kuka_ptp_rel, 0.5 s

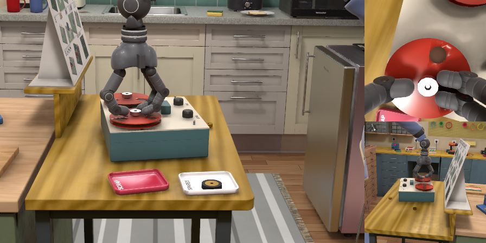R joints 131 6 -127 101 -51 34 -34, 727 83 103, 0 0 -100, -79 -61 0, 27, tips 0 -26 158, 15 24 160, -15 24 160. Torso joints 549. Base. Camera 355 1443 512, 18 -94 -29, -98 -19 2

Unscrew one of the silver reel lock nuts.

PTP_REL {A1 -4.79, A2 2.94, A3 7.09, A4 -0.79, A5 -9.43, A6 -3.31, A7 50.85}
